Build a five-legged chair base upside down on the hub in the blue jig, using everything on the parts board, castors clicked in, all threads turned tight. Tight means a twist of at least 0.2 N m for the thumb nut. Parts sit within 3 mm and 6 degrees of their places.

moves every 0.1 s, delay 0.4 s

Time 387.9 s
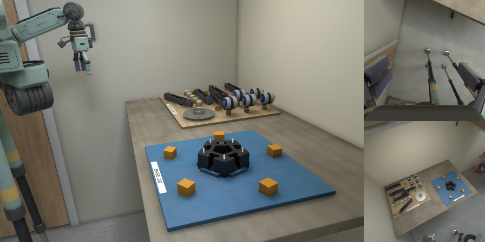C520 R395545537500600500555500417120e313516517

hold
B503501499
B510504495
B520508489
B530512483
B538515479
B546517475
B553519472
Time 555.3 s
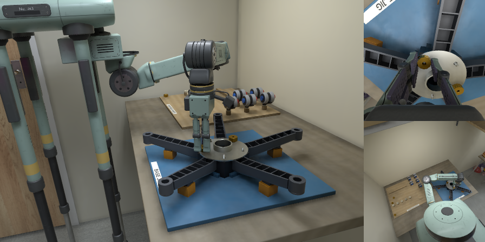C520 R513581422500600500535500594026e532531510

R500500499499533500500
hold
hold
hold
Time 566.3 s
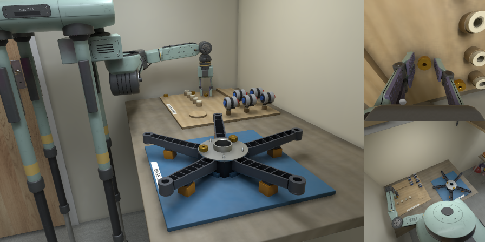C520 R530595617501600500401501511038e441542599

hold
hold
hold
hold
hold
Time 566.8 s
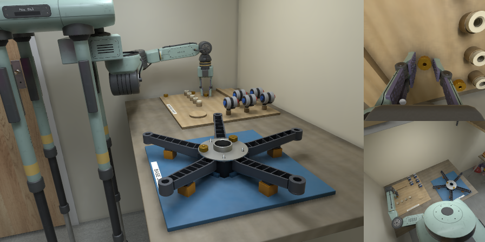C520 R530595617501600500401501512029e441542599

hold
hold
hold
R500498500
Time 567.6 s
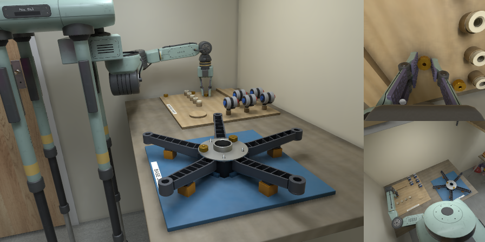C520 R530595617501600500401501512025e441542599

R499483460500497500500
R499484449500496501500e497487498
R498485440500495501500e500486498
R498486435499495500500e504488498
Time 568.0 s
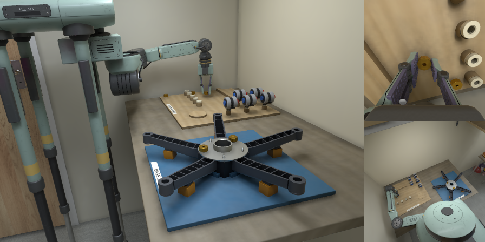C520 R530591613501600500401501510025e441541599

R499486434499495500500e509488498
R499486433499495500500e515486497
R499487434499495501500e520483496
R499488433498495501500e524483495
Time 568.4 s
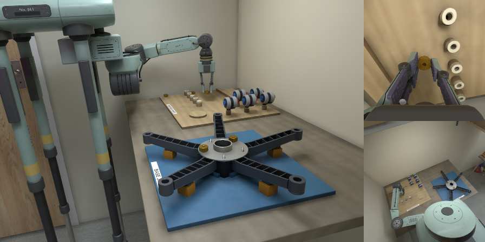C520 R529584590501600501400501504025e440536598

R499488432499495500500e528482493
R499488434499495500500e532480490
R498488433499495500500e536478487
R499489432499494500500e541482485
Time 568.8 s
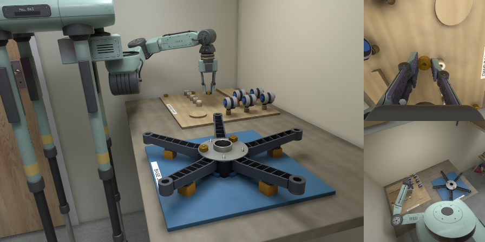C520 R529578560500600501400500496025e445529597

R499490432499494500500e550493483
R499490433499495500500e553496479
R499492434499495500500e555497474
R499494433499495500500e557497467
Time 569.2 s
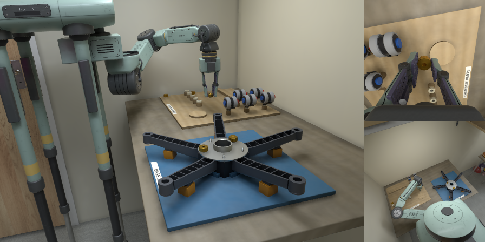C520 R528573531501600501401501489025e459520593

R499496433499495500500e557501461
R499499432499495500500e558507455
R499501432499495500500e553505449
R499502432499495500500e545501446
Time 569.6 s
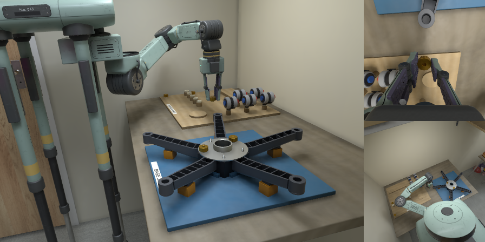C520 R528569502501600501402501481025e483517583

R499503433499495500500e541506442
R499504434499495499500
R499505433499495499500
R499504434499495499500
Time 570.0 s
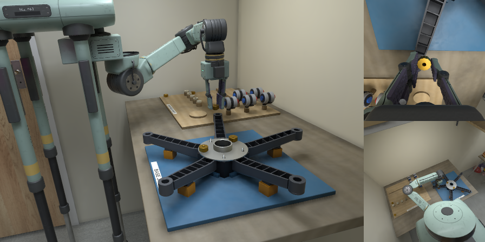C520 R528569472500600501404500473025e507517563

R499504434499495500500e519512436
R500505438499495500500
R500506443499495500500
R500503457499496499500
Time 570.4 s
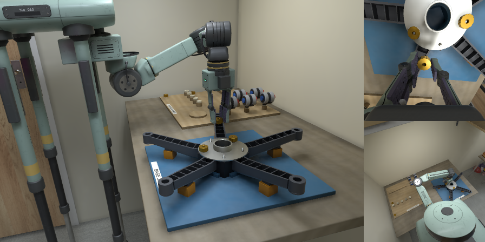C520 R527571443500600501406501466025e523517536

R500502471
R501501485
hold
R501500499
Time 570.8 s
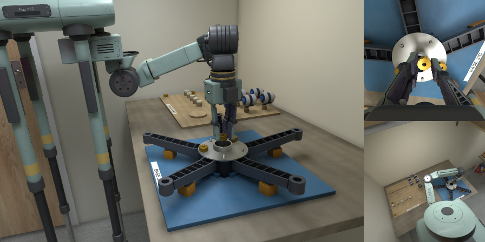C520 R526573417499600501409500459025e529521508

hold
hold
R500501501499499500500
R500503501e500498503
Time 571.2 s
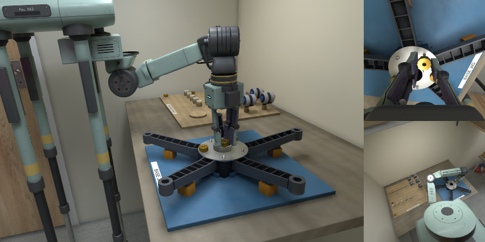C520 R526573411500600501409501458025e528522500

R500505500
R500506500
R500506500
R500507500
R500507500
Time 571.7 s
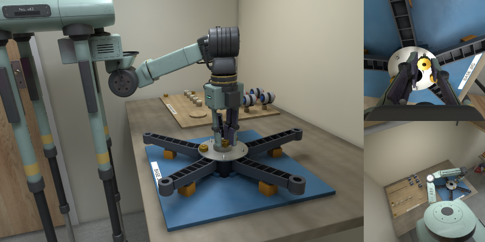C520 R527574411500600500410500457025e528522501

R500507500
R500507500
R500508500
R500507500
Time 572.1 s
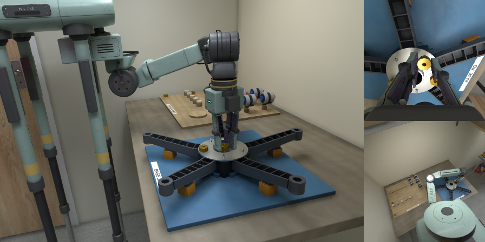C520 R526577411500600500410500457025e529523501

R500505500
hold
hold
hold
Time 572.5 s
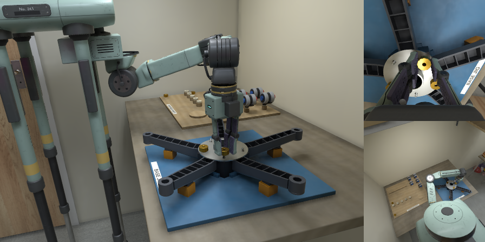C520 R526580411500600500410500457025e530525501

R500500500500512500506
R500500500500526500500e501504501
R500500500499538500500
R500500500500548500500e502509500
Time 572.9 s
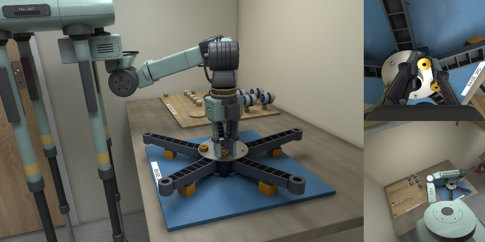C520 R526581411500600500410500457025e530526501

R500500500500551500500
R500500500500553500500e502509498
R500500500500553500500
R500500500500552500500e502509499
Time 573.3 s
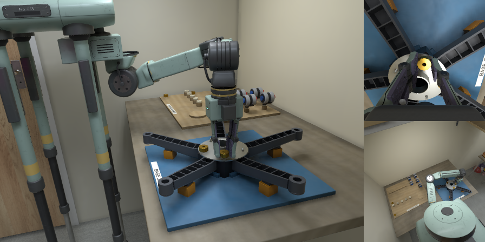C520 R526581411500600499400500492025e530528501

R500500500500554500500
R500500500500553500500e501506499
R500500500500553500500
R500500500500552500500
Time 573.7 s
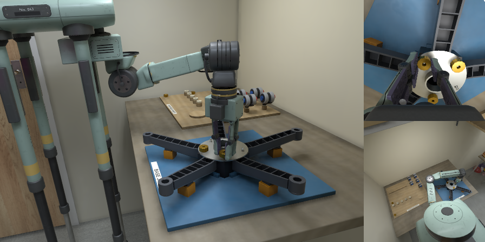C520 R526581411500600500423500564025e531532501

R500499500500553500500e501507498
R500499500500554500500
R500499500500552500500e499493501
R500499500500553500500e498487501
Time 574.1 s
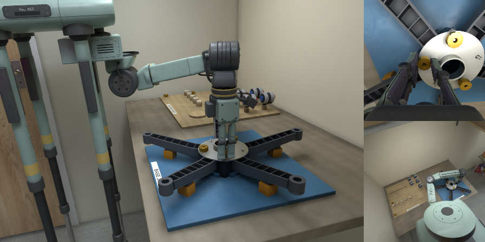C520 R526581411500600500495500600025e532536500

R500499500500554500500
R500499500500548500500e501506500
R500499500500531500500
R500499500500511500500
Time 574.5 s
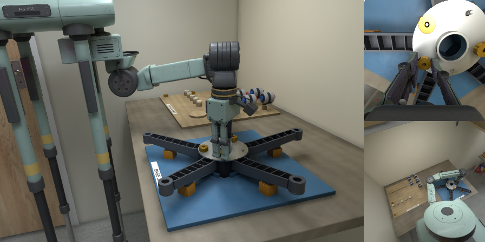C520 R526581411500600500568500574025e532537500

hold
hold
R500499500500489500510
R500499500500475500506e499494500
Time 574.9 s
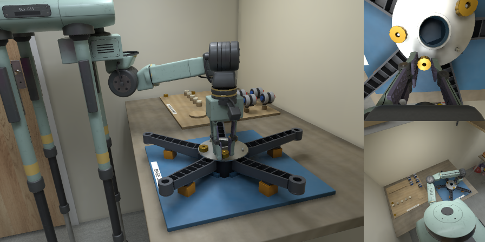C520 R526581411500600500599500516025e532537499

R500500500500462500500
R500500501500452500500e499493502
R500500500500449500500
R500500500500448500500e498490501
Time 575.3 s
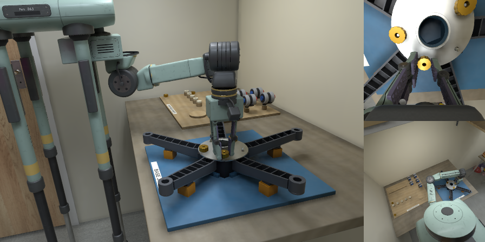C520 R526581411500600500598500521026e532537499

R500501500500447500500
R500500500500447500500e498490502
R500500500500447500500
R500499500500446500500e498490502
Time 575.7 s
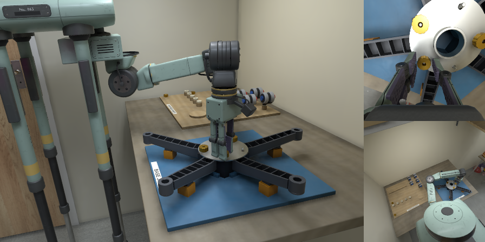C520 R527581411500600500564500577031e532534500

R500500500500447501500
R500500500500447500500e497488502
R500500500500447500500
R500500500500448500500e497489502
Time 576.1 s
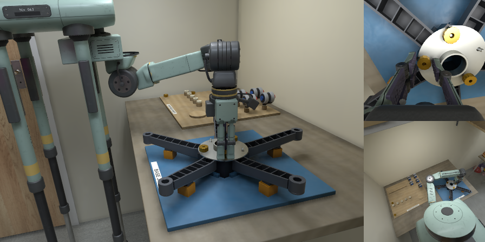C520 R527581411500600500488500599031e531530501

R500500500500448500500
R500500500500448500500e496487501
R500500500500448500500e499497501
R500499500500450500500
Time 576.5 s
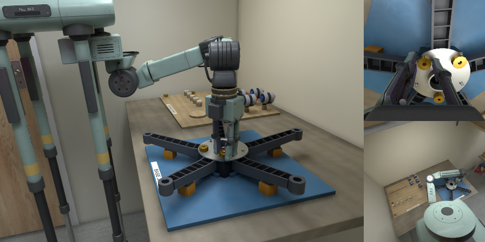C520 R526581411500600500420500560031e530526501

R500500500500470500500
R500500500500489500500
hold
hold
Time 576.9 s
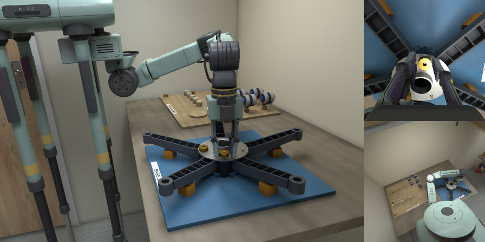C520 R526581411500600500401500484031e529522502

R500500500500504500490
R500500500500511500500
R500500500500526500500
R501500501500541500500e503510500
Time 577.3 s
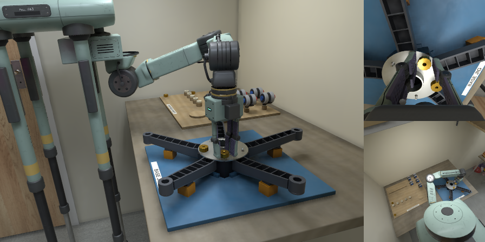C520 R526581411500600500409500458031e528522502

R501500501500548500500
R501500500500550500500e503511499
R501500500500549500500
R501500500500549500500e502508499
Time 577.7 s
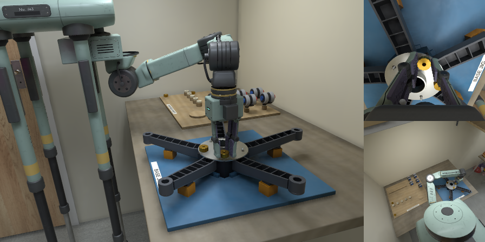C520 R526581411500600500403500477026e529524502

R501500500500549500500
R501500500500548500500
R501500500500548500500e502509500
R501500500500548500500
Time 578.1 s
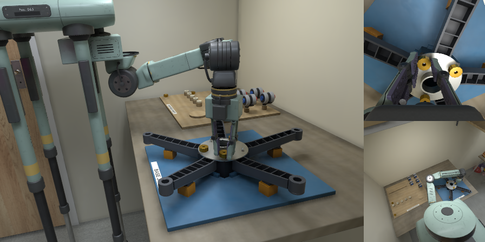C520 R526581411499600500412500548025e530529501

R501500500500550500500e501506499
R501500500500549500500
R501500500500550500500e501506499
R501500500500549500500
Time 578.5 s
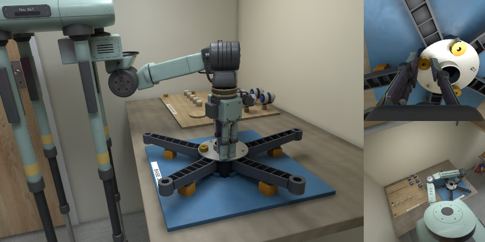C520 R526581411499600500468500595025e531533500

R501500500500549500500e501507500
R500500500500549500500
R500500500500549500500e501506500
R500500500500546500500
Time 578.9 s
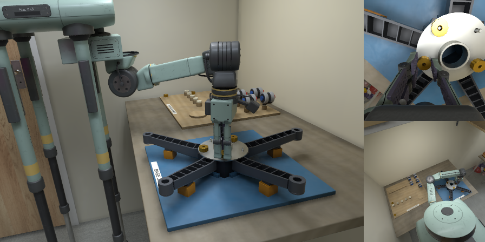C520 R526581411499600501542500591025e532536500

R500499500500528500500
R500499500500510500500
hold
hold
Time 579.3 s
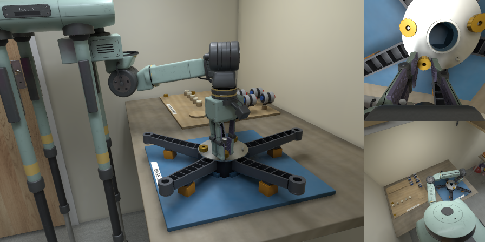C520 R527581411500600501592500539025e532539499

hold
hold
hold
hold
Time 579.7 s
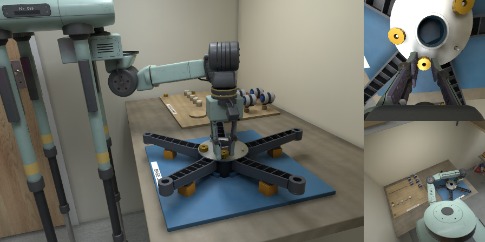C520 R527581411500600501599500514025e532540499

hold
R500498500500488500510e499494501
R500498500500474500506
R500499500500462500500
R500501500500453500500e500496504
R500501501500448500500
R500500500500448500500e499492503
R500500500500447500500
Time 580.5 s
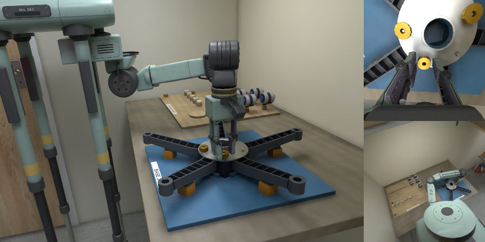C520 R527581411500600501592500539031e532538499

R500499500500447500500e499492504
R500500500500448500500
R500500500500448500500e498490501
R500500500500448500500
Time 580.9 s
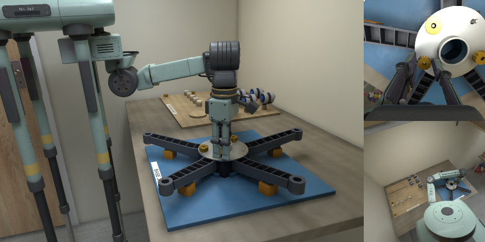C520 R527581411500600501537500593031e532536500

R500500500500446500500e498490503
R500500500500446500500
R500500500500447500500e497488502
R500500500500447500500
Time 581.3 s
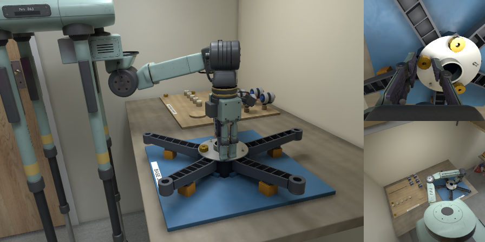C520 R527581411499600500460500592031e531532500

R500499500500447500500e497488502
R500500500500448500500
R500500500500451500500e496488501
R500500500500470500500
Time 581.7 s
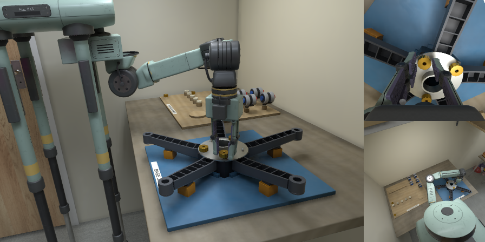C520 R527581411500600500406500533031e530528501

R500500500500490500500
R500500500
R500500500500500500500
hold
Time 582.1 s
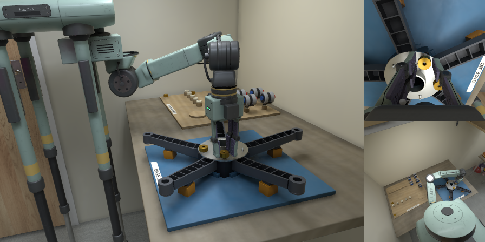C520 R527581411500600500408500462031e529523502

R500500500500501500490
R500500500500504500500
R500500500500510500500
R500500500500526500500
R501500500500541500500e503509500
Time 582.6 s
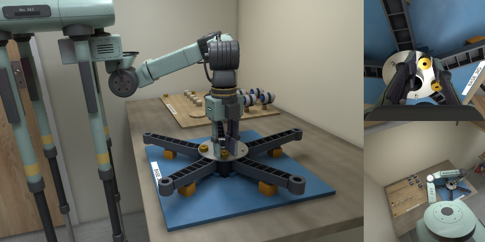C520 R527581411500600500409500458031e529522502

R501500500500548500500
R501500500500549500500e503510500
R501500500500549500500
R501500500500549500500e502509500
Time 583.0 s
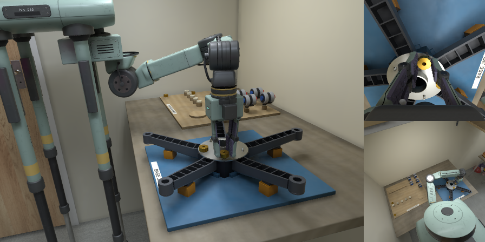C520 R526581411500600500401500486025e529524502

R501500500500548500500
R501500500500548500500e502508499
R500500500500548500500
R500500500500549500500e501506498
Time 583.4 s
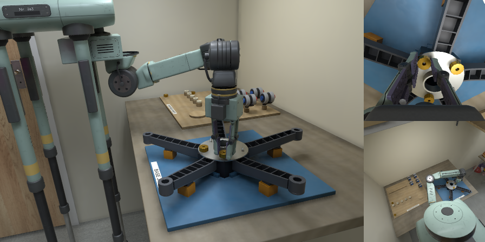C520 R526581411500600500418500557025e531529501

R500500500500549500500
R500500500500549500500
R500500500500549500500e501507499
R500500500500549500500
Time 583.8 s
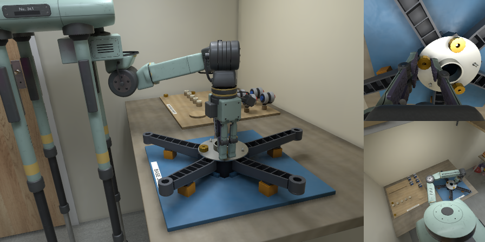C520 R526581411500600500477500597025e531533500

R500499500500549500500e501506500
R500499500500549500500
R500499500500549500500e501505500
R500499500500546500500
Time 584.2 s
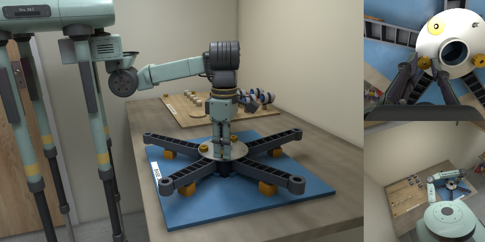C520 R526581411500600500550500587025e532536500

R500499500500528500500
R500499501500510500500
hold
hold
